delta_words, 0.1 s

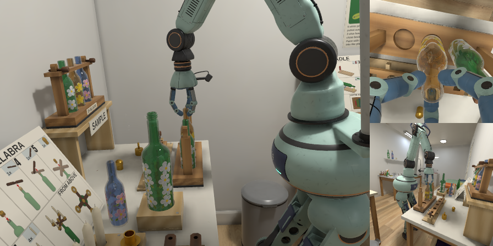R -16 294 1041, 0 100 0, -38 0 -93, 17, tips 0 -16 146, 15 9 146, -14 8 146. Base. Camera 507, -2 31 95, 100 6 0

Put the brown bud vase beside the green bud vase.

R down 5 close 15t500514493i481490489m520491489 B500500500
